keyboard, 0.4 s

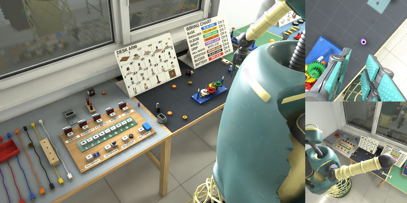R 516 888 1258, 0 100 0, 84 0 -54, 29. Base. Camera 1017, 0 66 75, 100 0 0

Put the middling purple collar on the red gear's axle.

> d18 f44 w2 q14
